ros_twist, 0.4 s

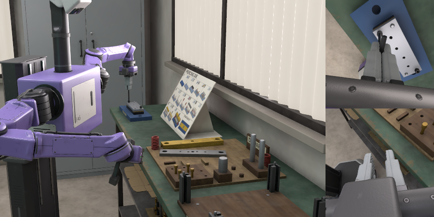R 380 -165 898, 0 87 -50, 100 0 0, 22. L 12 833 923, -1 0 -100, 98 -18 -1, 5. Base. Camera 794 -1401 1404, -24 94 -25, 97 25 0

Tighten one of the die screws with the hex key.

right_twist: {linear: {x: 0.000, y: 0.000, z: 0.000}, angular: {x: 0.00, y: 0.00, z: 0.00}}
right_gripper: {position: 0.022}
left_twist: {linear: {x: -0.003, y: 0.001, z: 0.000}, angular: {x: -0.01, y: 0.00, z: -1.95}}
left_gripper: {position: 0.000}
cmd_vel: {linear: {x: 0.000, y: 0.000}, angular: {z: 0.000}}
